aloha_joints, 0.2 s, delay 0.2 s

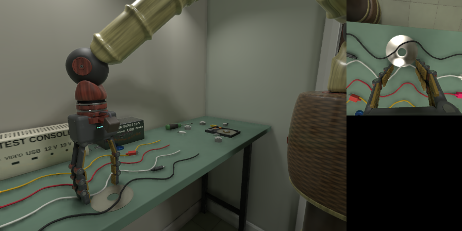R joints -57 58 21 50 0 50 49, 452 649 839, 1 1 -100, -14 99 1, 70. Torso joints 302. Camera 52 771 1083, 72 -67 -19, -69 -73 -2
[-0.996, 1.016, 0.372, 0.866, -0.002, 0.872, 0.852, 0.53, 0.302]

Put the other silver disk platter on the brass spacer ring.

[-1.044, 0.939, 0.428, 0.955, 0.005, 0.805, 0.899, 0.52, 0.301]
